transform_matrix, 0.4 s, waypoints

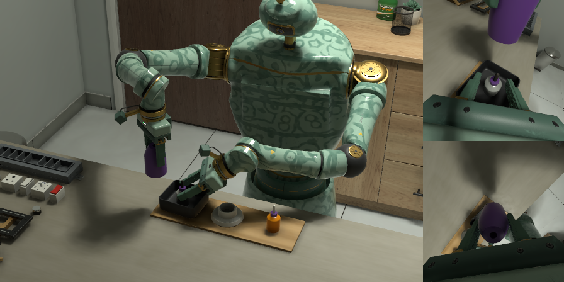R 617 -260 171, 1 0 -100, -69 -72 0, 56. L 600 -190 62, 18 -79 -58, -98 -21 0, 52. Camera 2053 339 1210, -80 -25 -54, -29 96 -1
right matrix: 0.722 -0.692 0.006 0.617 -0.692 -0.722 -0.001 -0.260 0.005 -0.004 -1.000 0.171; gripper: 0.056
left matrix: 0.123 -0.977 0.175 0.600 -0.568 -0.214 -0.795 -0.190 0.814 -0.002 -0.581 0.062; gripper: 0.052

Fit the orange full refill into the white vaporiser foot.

right matrix: 0.722 -0.692 0.007 0.617 -0.692 -0.722 -0.001 -0.260 0.006 -0.004 -1.000 0.171; gripper: 0.044
left matrix: 0.154 -0.964 0.216 0.588 -0.561 -0.266 -0.784 -0.144 0.813 0.000 -0.582 0.112; gripper: 0.070
